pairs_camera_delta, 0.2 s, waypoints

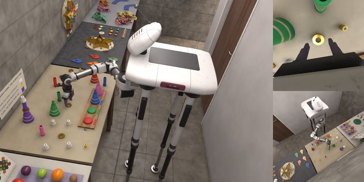R -539 87 1777, -12 76 63, 23 -60 77, 64. Base. Camera 1301, 12 -76 -63

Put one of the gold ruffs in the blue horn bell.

position x=-2 y=+15 z=+13 rotation rx=-0.1 ry=+0.2 rz=+0.6 | base forward=+0 left=+0 turn_left=+0.0
